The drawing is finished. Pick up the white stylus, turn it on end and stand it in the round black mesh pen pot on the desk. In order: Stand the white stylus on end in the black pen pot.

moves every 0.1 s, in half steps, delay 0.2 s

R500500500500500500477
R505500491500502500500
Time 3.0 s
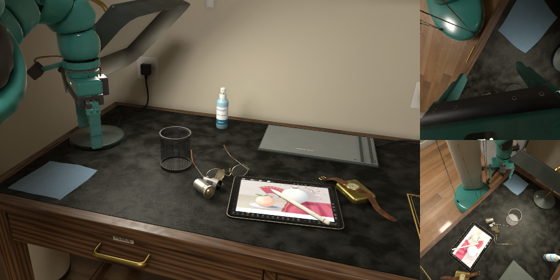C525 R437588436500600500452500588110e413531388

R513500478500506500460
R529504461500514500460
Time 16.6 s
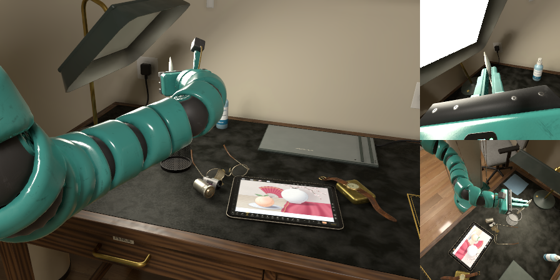C525 R475569487461512592592501539009e466568384

hold
R496514503
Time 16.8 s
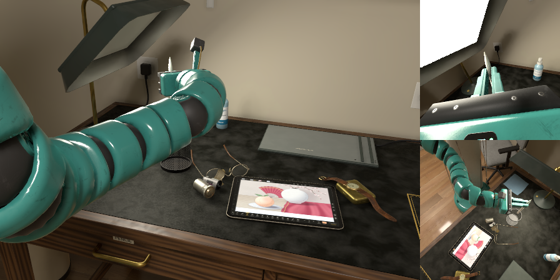C525 R474569487461512592592501539009e466568384

R495530505
R495546505
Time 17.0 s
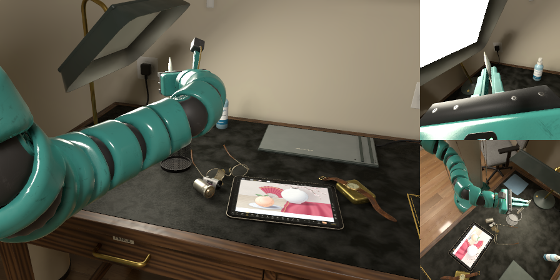C525 R474569487461512592592501539009e466568384

R497556505502500500500
R497564505
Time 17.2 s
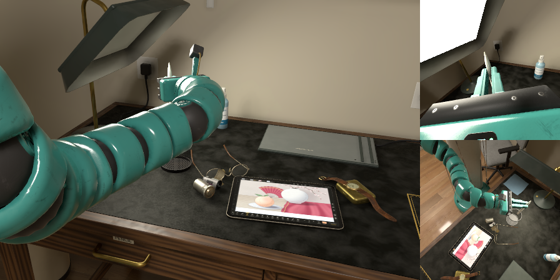C525 R474573488461512591592501539009e466570384

R498566502
R500562500
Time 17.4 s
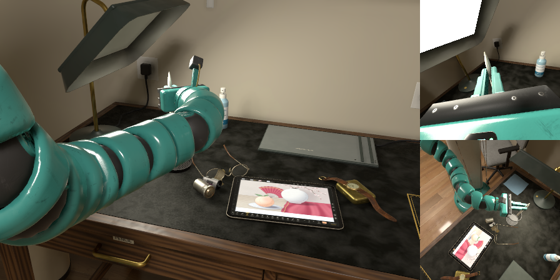C525 R473580488461511591592500539009e468572383

R498554498
R500546498
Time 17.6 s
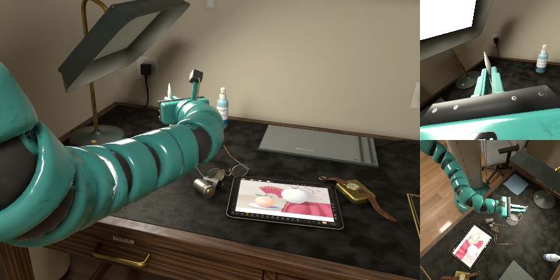C525 R473587489461511591592501539009e470575382

R502534500
R498522498
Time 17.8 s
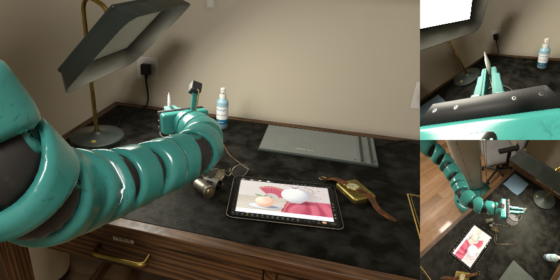C525 R473593489461511591592501539009e472578381

R498514498
hold
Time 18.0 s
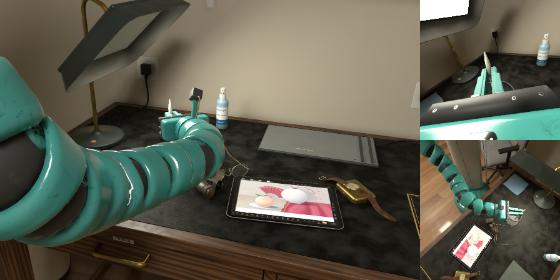C525 R473597489461511591592500539009e475579380

hold
hold
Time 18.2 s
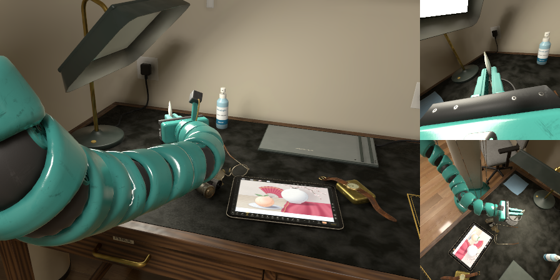C525 R473598489461511591592500539009e475579380

R498500500498500500531
hold
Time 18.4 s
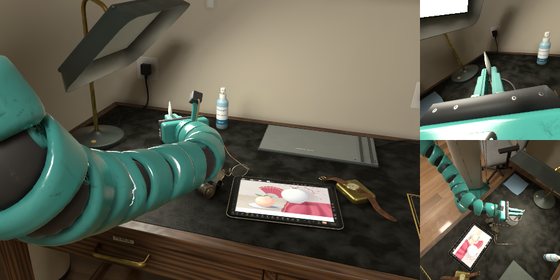C525 R473598489461511591592500539009e476579380

hold
hold
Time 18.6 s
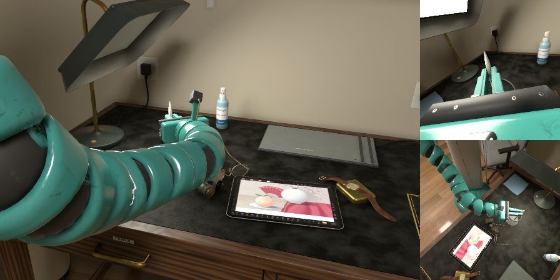C525 R473598489461511591592501539010e476579380

hold
hold
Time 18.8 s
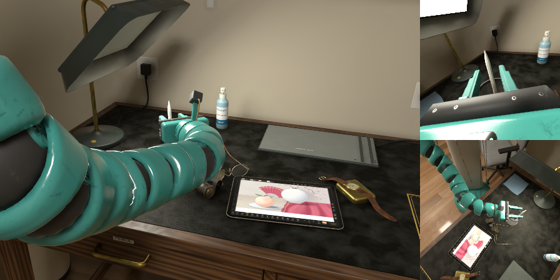C525 R473598489461511591592501539040e476579380

R501498494
R504496485
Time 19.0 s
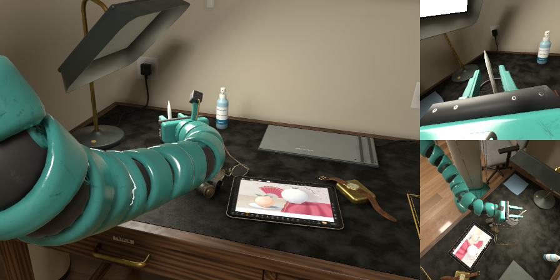C525 R473598489461512591592501539040e476579380

R511490468502500500500
R519482451
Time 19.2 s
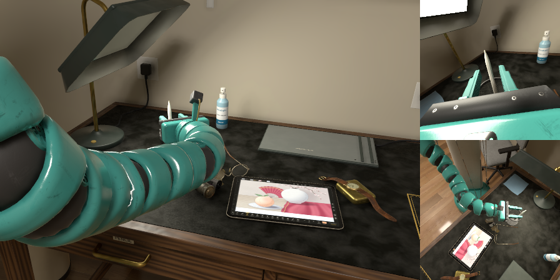C525 R474598488461512591592501539040e475579380

R525474440
R525468438e480510473
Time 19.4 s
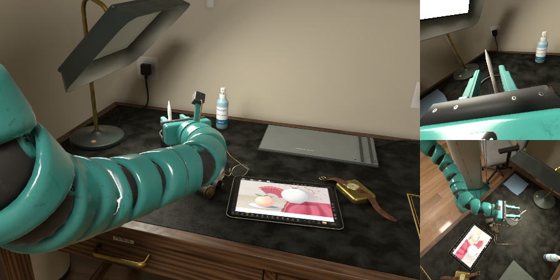C525 R476597483461511592592501539040e473581378

R522462442e486504476
R517460453e493496483
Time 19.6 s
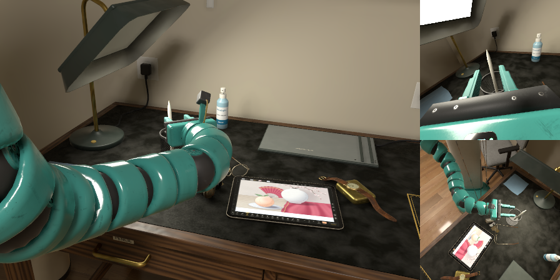C525 R479594476462512592592501538040e469582375

R513464466e499494490
R507476479
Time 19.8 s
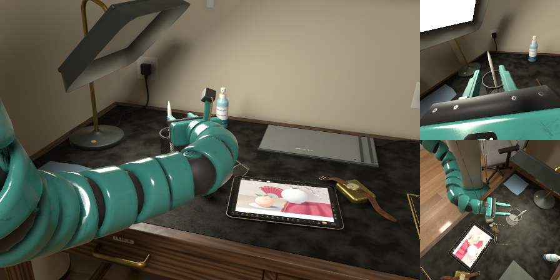C525 R481590470462512592592500539040e467583373

R502486490
hold
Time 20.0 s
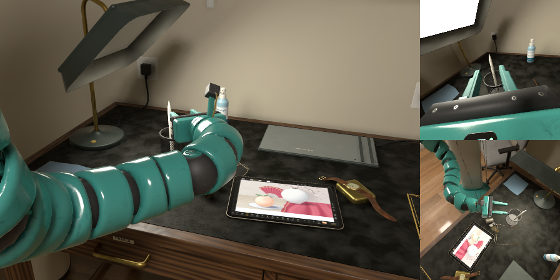C525 R483586467462511592592501539040e466582371

hold
hold
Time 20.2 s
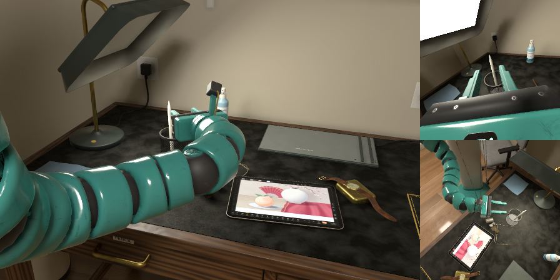C525 R483585466461511592592501539040e466582371

R498498498
hold
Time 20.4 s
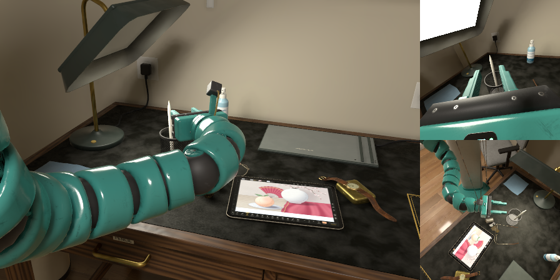C525 R483585466461511591592501539040e466582371

R498496500
hold
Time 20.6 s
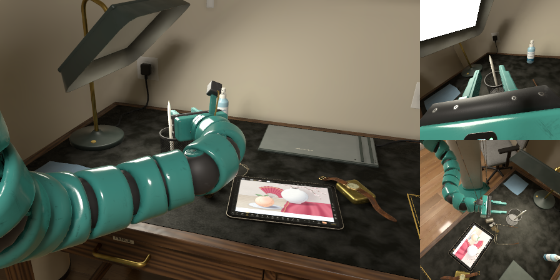C525 R483585466461511591592501539040e466582371

hold
hold
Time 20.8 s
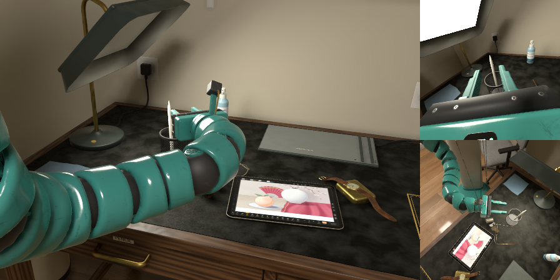C525 R483585466461511591592501539040e466581371

hold
hold
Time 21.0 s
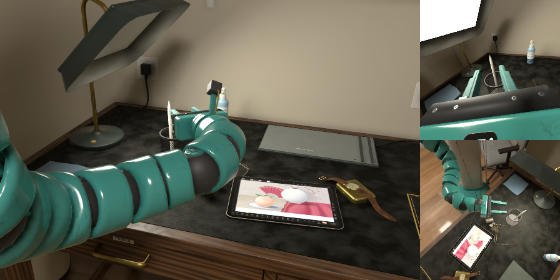C525 R483585466461511591592501539040e466581371

hold
hold
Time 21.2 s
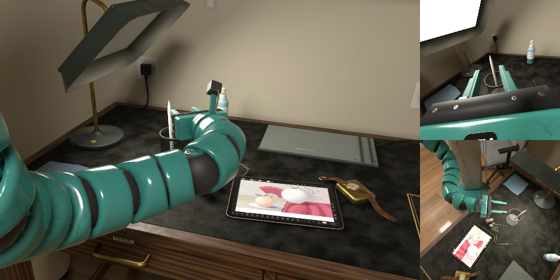C525 R483585466461511591592501539040e466581371

hold
hold
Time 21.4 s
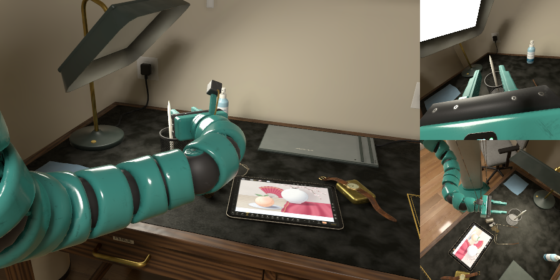C525 R483585466461511591592501539040e466581371

hold
hold
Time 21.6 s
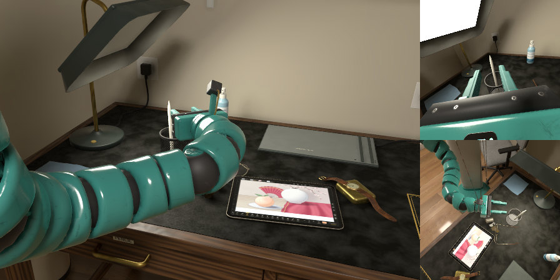C525 R483585466461511591592501539040e466581371

hold
hold
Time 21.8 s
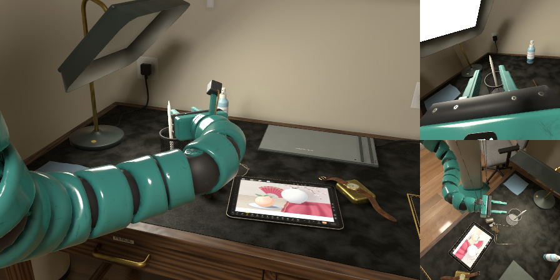C525 R483585466461511591592501539040e466581371

hold
hold
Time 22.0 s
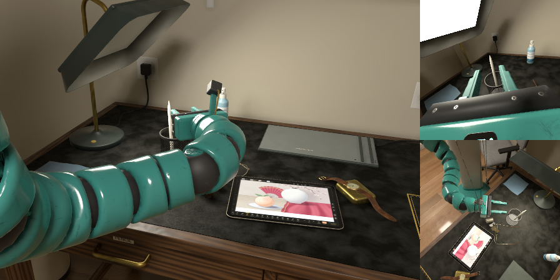C525 R483585466461511591592501539040e466581371

hold
hold
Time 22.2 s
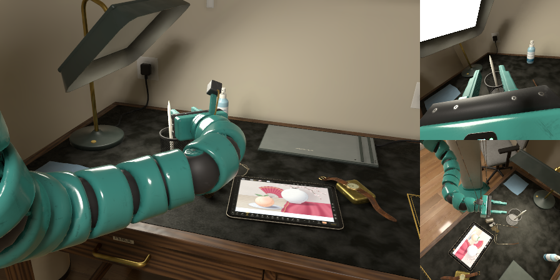C525 R483585466461511591592501539040e466581371

done
